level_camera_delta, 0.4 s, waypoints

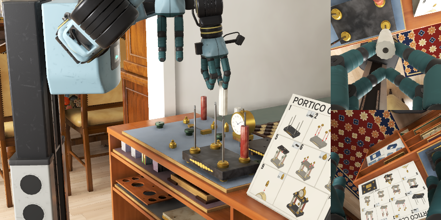R 8 179 1231, 0 100 0, 1 0 100, 112, tips 19 -66 131, 19 66 131, -19 66 131, -19 -66 131. L 134 313 1489, 10 99 3, 25 0 -97, 16, tips 18 15 130, 19 -16 131, -19 -5 127, -19 5 127. Base. Camera 603, -1 25 97, 100 2 0

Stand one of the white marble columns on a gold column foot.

R500500500i500500500m500500500 L500508500500500500485t500485494i500526487m500514492r500487493 B500500500
